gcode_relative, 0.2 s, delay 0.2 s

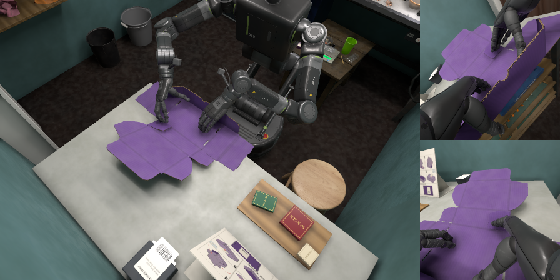R 620 -71 900, 0 67 -74, 100 -6 -6, 96, tips 16 -22 117, 20 111 122, 4 116 120, -12 121 113, -28 112 96. L 557 67 874, 5 -1 -100, -94 34 -5, 91, tips 16 4 124, 21 -101 125, 4 -102 125, -13 -102 122, -28 -101 104. Base. Camera 1083 430 1804, -41 -29 -86, -61 80 2

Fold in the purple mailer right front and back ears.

T1 G91 G1 X0.0 Y-1.6 Z1.9
T1 M100 (thumb) 0.0 6.1 3.9
T1 M100 (index) -0.2 -3.8 1.9
T1 M100 (middle) 0.0 -3.2 1.7
T1 M100 (ring) 0.6 -5.5 2.8
T1 M100 (little) 0.0 -2.1 1.6
T2 G91 G1 X0.0 Y0.0 Z0.0 A0.0 B0.0 C0.0 S76.1
